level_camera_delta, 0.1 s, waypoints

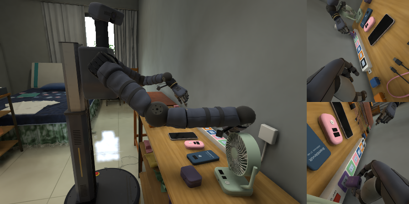R 393 362 637, 51 85 13, -23 -2 97, 12, tips 15 32 123, 15 73 124, 7 45 62, -10 43 56, -22 42 51. L 222 304 1036, 46 86 20, -41 0 91, 27, tips 15 -17 125, 15 -76 125, 7 -43 74, -10 -40 66, -22 -39 59. Base. Camera 442, 1 28 96, 100 -3 0

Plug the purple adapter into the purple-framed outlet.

R501504498500500500488t506540479i511445469r500500500l501498501 L499501500500501499499t500500500i500501500m500500500r500500500l500500500 B500500501
